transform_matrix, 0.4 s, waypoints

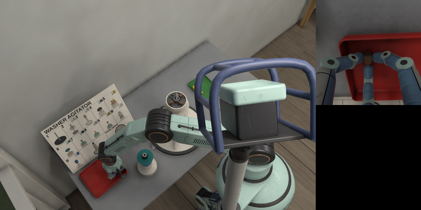R 432 410 13, 1 1 -100, 56 83 1, 17, tips 0 -17 146, 15 8 146, -13 8 146. Base. Camera -125 540 1463, 41 -33 -85, -69 -73 -5
matrix: -0.832 0.555 0.007 0.432 0.555 0.832 0.006 0.410 -0.003 0.009 -1.000 0.013; gripper: 0.017; thumb: 0.000 -0.017 0.146; index: 0.015 0.008 0.146; middle: -0.013 0.008 0.146
base: 0.000 0.000 0.000

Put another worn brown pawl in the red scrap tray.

matrix: -0.832 0.555 0.010 0.432 0.555 0.832 -0.004 0.410 -0.010 0.002 -1.000 0.025; gripper: 0.025; thumb: 0.000 -0.021 0.147; index: 0.018 0.010 0.147; middle: -0.018 0.011 0.147
base: -0.001 0.000 0.000
